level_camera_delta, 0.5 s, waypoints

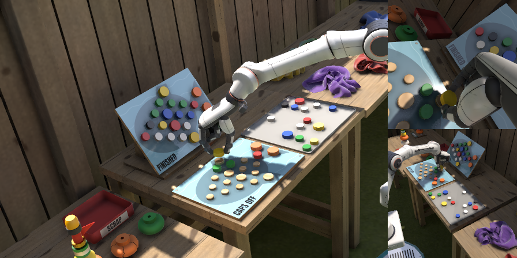R -52 880 1453, 1 100 1, -99 1 17, 19, tips 22 39 176, 22 95 178, 9 64 89, -14 60 80, -31 60 72. Base. Camera 1764, -8 47 88, 99 16 0

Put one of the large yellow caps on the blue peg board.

R496509496499499502485t501511497i501489498m500500500r500500500l501500500 B500500500
